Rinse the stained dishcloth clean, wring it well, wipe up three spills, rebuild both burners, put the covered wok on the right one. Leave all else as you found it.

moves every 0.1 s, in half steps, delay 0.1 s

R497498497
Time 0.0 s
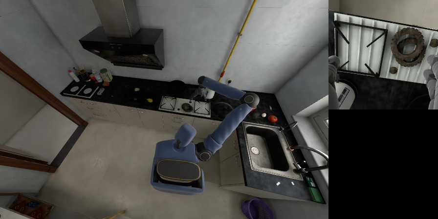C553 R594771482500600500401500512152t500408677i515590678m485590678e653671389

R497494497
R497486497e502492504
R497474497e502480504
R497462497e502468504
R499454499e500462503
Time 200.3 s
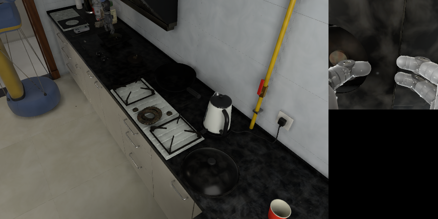C542 R372763801498600506445494583040t500468660i515531660m485531660e297639725

hold
R498506502496500498500
R498524502492500496500
R498530502
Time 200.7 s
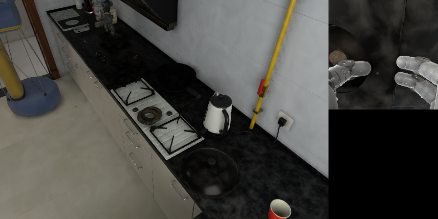C542 R372764801499600504445496583040t500468660i515531660m485531660e297639727

R498522500498498500500
R496512498504498502500
R496506500506500504500
R498502500506500504500
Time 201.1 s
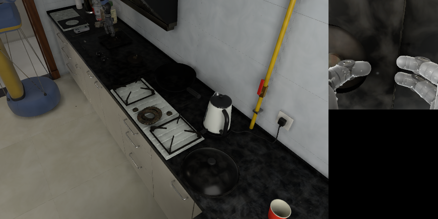C542 R372770801498600504444495583040t500468660i515531660m485531660e298642728

R500502500506500504500
R498502500
hold
R496496502500500500500
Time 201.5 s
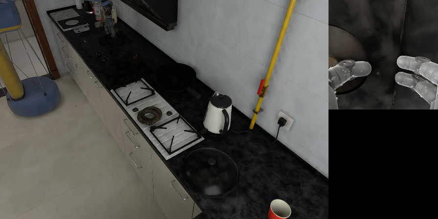C542 R372771801495600508445491583040t500469659i515531660m485532660e298645727

hold
R498496500
R498498500502500500500t500502499i500499500m500499500
Rt500499500i500499500m500499500
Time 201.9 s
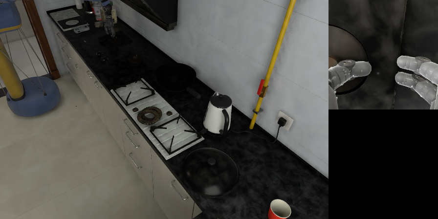C542 R372771801495600508445490583040t500469659i515531660m485532660e298645727

Rt500498500i500501500m500501500
Rt500497500i500503500m500503500
Rt500495501i500505503m500505503
Rt500492505i500505505m500505505
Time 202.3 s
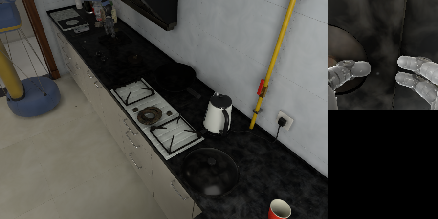C542 R372771801494599509445490583043t500468658i515533660m485533660e298645727

Rt500492506m500503504
Rt500492505
Rt500493503
R498502498t500493503
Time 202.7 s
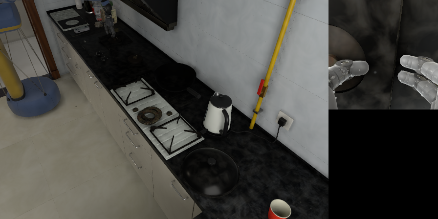C542 R372770802495600508445490583051t500464661i515537665m485537665e298645727

Rt500493502
R498502496t500493501
R500500494
hold
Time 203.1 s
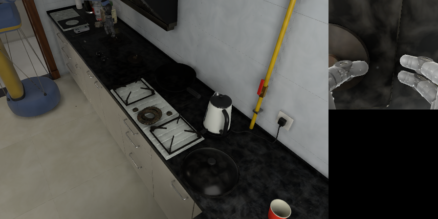C542 R373770801495600508445490583052t500463661i515537665m485537665e298644727

hold
hold
R498476498t500501501
R494452500t500504500i500498499m500497499
